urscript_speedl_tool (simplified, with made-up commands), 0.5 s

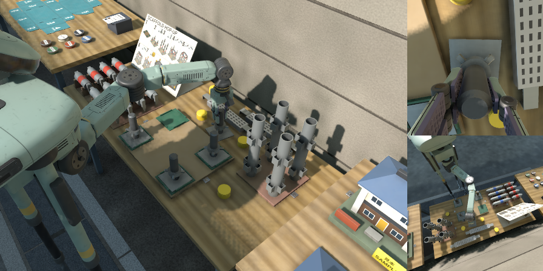R 80 989 1149, 0 100 0, 89 0 45, 32. Base. Camera 1770, 0 69 72, 100 0 0

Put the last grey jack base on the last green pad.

speedl(in_tool([0.063, -0.057, -0.107, -0.03, 0.04, -0.11]), a=5)
rq_move(255)
set_base([0.000, 0.000, 0.000])
